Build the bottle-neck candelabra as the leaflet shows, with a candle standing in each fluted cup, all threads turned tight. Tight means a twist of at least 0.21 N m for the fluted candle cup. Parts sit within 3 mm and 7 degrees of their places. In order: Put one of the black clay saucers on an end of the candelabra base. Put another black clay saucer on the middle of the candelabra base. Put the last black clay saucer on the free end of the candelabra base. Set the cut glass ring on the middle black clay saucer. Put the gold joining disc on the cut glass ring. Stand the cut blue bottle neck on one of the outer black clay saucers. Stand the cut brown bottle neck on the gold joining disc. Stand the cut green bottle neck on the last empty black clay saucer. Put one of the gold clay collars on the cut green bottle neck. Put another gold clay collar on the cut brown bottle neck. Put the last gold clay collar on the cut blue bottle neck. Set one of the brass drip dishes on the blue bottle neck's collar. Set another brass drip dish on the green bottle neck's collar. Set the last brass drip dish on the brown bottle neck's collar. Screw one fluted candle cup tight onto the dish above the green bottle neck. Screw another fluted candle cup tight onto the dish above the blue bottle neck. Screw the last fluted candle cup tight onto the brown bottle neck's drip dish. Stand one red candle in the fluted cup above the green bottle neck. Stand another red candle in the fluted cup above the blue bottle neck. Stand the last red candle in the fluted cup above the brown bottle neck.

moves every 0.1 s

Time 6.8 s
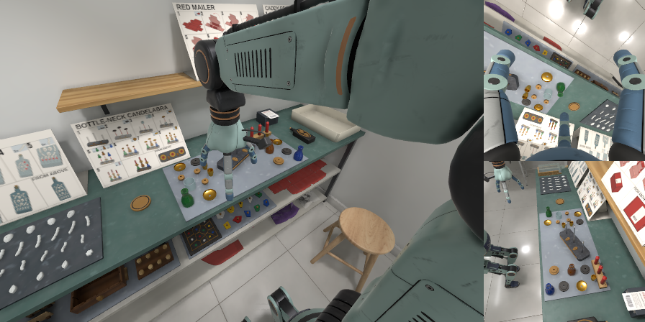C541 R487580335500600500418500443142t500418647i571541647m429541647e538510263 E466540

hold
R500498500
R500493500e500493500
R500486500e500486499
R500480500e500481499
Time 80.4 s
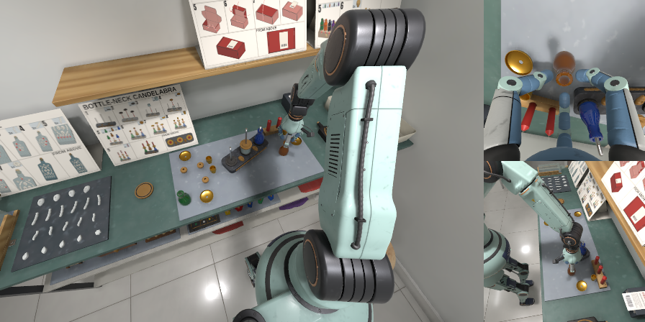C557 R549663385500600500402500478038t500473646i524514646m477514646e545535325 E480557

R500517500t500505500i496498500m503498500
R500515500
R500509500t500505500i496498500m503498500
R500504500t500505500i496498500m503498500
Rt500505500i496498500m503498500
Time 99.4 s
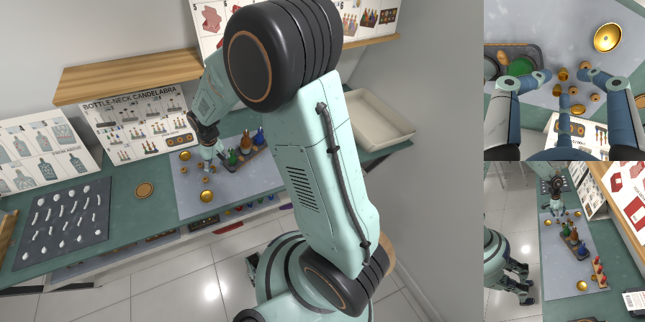C557 R465656346500600500402500478042t500471646i525515646m475515646e506528304 E480557

R469536488
R474535492
R483529495
R492521497
R498511499
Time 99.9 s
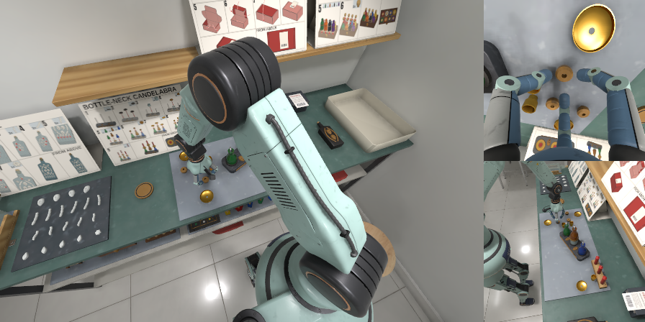C557 R454673341500600500402500478042t500471646i525515646m475515646e494539308 E480557

hold
hold
hold
R500501501
R500506501
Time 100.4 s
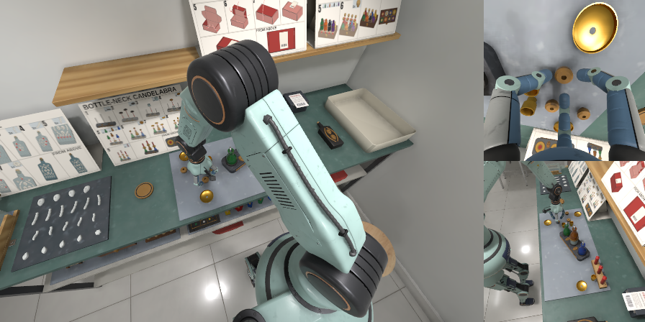C557 R454675341500600500402500478042t500471646i525515646m475515646e494540308 E480557

R500512501t500504500i496498500m504498500
R500514501
R500513501i496498500
R500509500t500504500i496498500m504498500
R500503500i496498500m504498500
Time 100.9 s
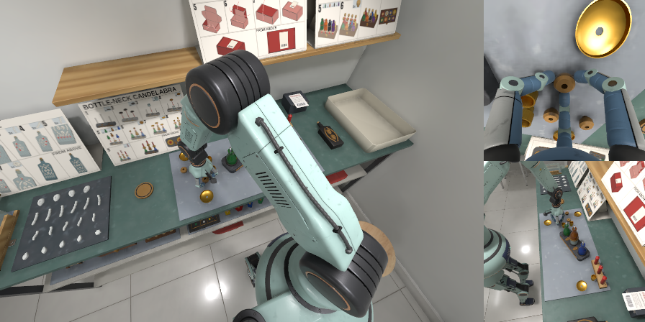C557 R454681341500600500402500478032t500476646i521512646m480512646e492544310 E480557

Rt500504500i496498500m504498500
Rt500504500i500499500m504498500
R500500500499500500500t500499500m501499500
Rt500505498i492495496m507495497
Rt500510496i485492493m513492493
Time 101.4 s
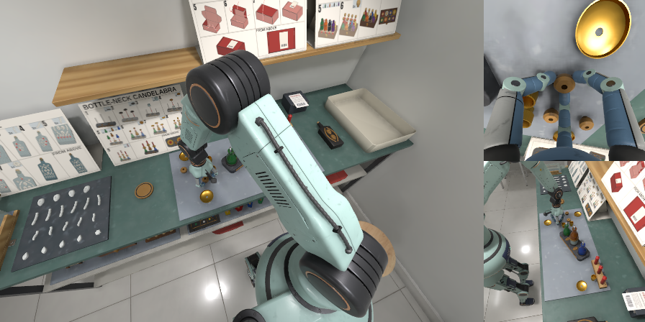C557 R454681341500600499402500478027t500478646i519511646m482510646e492544310 E480557

Rt500510496i486493494m512493494
Rt500511495i486493493m513493493
hold
R500499500t500510496
R500494500m513492493
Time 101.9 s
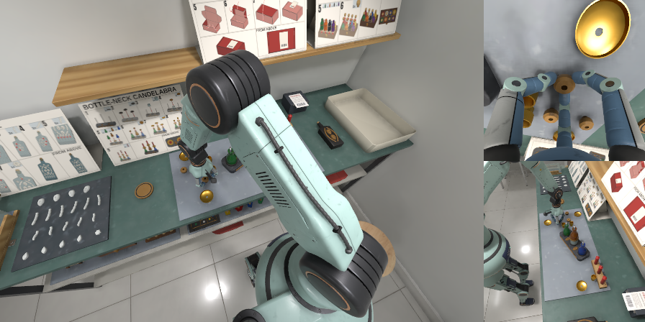C557 R454680341500600499402500478025t500479646i518510646m483510646e492544310 E480557

R500487500
R503475501
R506464503
R510457506
R513454510t500512495i485492493m515492492
